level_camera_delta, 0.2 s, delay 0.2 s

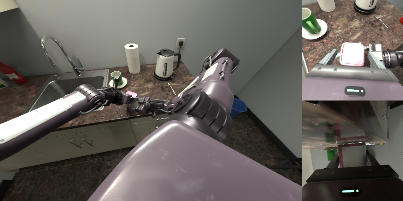R -128 542 421, -86 34 38, -41 0 -91, 73. L -135 462 418, 29 70 65, 91 0 -41, 99. Camera 581, 0 77 64, 100 0 0

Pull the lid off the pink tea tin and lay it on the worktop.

R500501500500500500490 L500504501499500500472
